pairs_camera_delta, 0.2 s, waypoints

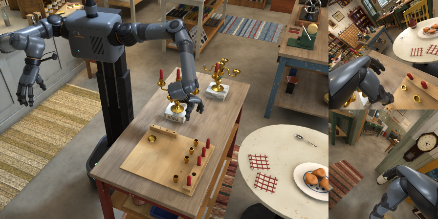R -568 -62 1312, 0 77 63, -26 61 -75, 96, tips 17 -13 122, 29 106 123, 6 107 125, -18 107 121. L 148 23 1485, 2 77 63, -73 45 -52, 70, tips 17 -4 124, 27 -89 125, 6 -90 125, -13 -40 67. Base. Camera 1205, 0 -78 -63

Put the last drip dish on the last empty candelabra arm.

R: position x=+0 y=+0 z=+0 rotation rx=-0.1 ry=+0.0 rz=+0.0 thumb thumb_x=+0 thumb_y=+0 thumb_z=+0 | L: position x=-47 y=+19 z=+29 rotation rx=+0.0 ry=+3.9 rz=+3.9 thumb thumb_x=+0 thumb_y=+0 thumb_z=+0 index index_x=+0 index_y=+0 index_z=+0 middle middle_x=+0 middle_y=+0 middle_z=+0 ring ring_x=+0 ring_y=+0 ring_z=+0 | base forward=+0 left=+0 turn_left=+0.0
